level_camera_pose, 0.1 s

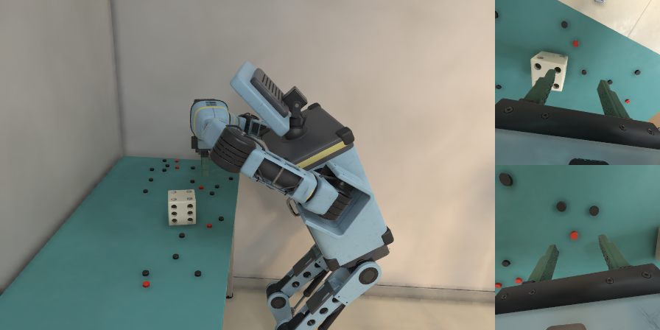R -149 682 1563, -1 100 0, 10 0 -99, 67. L -122 544 1246, 0 100 0, 14 0 -99, 70. Base. Camera 786, 2 39 92, 100 -5 0
R463671641499600500510500401067 L469636561500600500514500401070 B500500500

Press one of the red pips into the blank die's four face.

R460673642499600500505500400036 L471649563500600500514500401037
